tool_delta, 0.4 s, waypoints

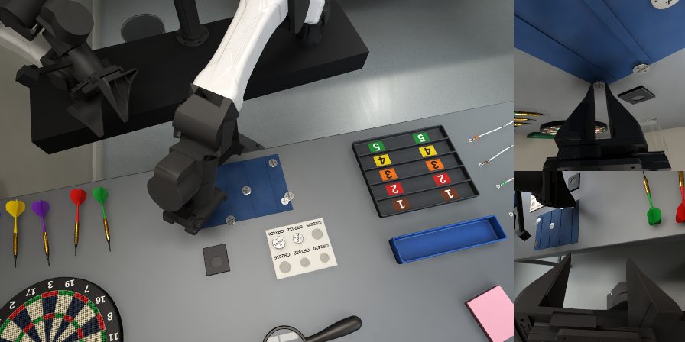R -292 518 334, 49 66 -58, -84 53 -11, 75. L -111 610 175, -21 87 -44, 90 0 -44, 15. Camera 631, 0 91 41, 100 0 0

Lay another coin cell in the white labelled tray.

L465638480484474480499
